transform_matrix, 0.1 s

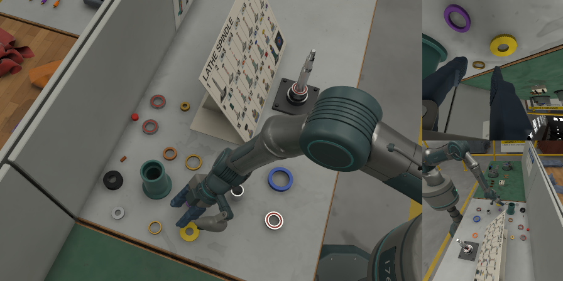R 672 -163 68, 52 35 -78, -36 92 17, 49. Base. Camera 589 121 1116, 1 -46 -89, -100 -2 1
matrix: -0.776 -0.356 0.521 0.672 -0.188 0.919 0.347 -0.163 -0.602 0.171 -0.780 0.068; gripper: 0.049
base: 0.000 0.000 0.000

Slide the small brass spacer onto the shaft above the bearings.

matrix: -0.753 -0.354 0.554 0.721 -0.199 0.926 0.321 -0.144 -0.627 0.132 -0.768 0.055
